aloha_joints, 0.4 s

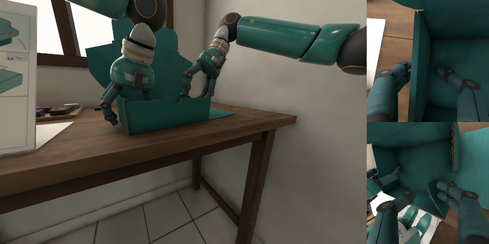R joints 84 68 -31 96 -75 89 -60, 536 -175 74, -3 52 -85, 28 -81 -51, 36, tips 0 -27 146, 12 26 147, -12 27 147. L joints 130 35 -91 99 -99 93 16, 523 16 25, 34 27 -90, 27 -94 -19, 38, tips 0 27 145, 12 -28 147, -12 -28 147. Torso joints 334. Base. Head -18 16. Camera 176 -29 102, 91 -30 -27, -31 -95 0
[2.277, 0.616, -1.585, 1.731, -1.729, 1.618, 0.272, 0.30, 0.000, 0.027, 0.145, 0.012, -0.028, 0.147, -0.012, -0.028, 0.147, 1.460, 1.185, -0.545, 1.683, -1.304, 1.555, -1.048, 0.29, 0.000, -0.027, 0.146, 0.012, 0.026, 0.147, -0.012, 0.027, 0.147, 0.334, 0.000, 0.000, 0.000, -0.316, 0.279]

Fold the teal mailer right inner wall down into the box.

[2.261, 0.598, -1.605, 1.710, -1.733, 1.616, 0.262, 0.43, 0.000, 0.044, 0.148, 0.012, -0.028, 0.147, -0.012, -0.029, 0.147, 1.457, 1.207, -0.535, 1.611, -1.289, 1.594, -1.128, 0.28, 0.000, -0.026, 0.145, 0.012, 0.025, 0.147, -0.012, 0.025, 0.146, 0.333, 0.000, 0.000, 0.000, -0.316, 0.279]
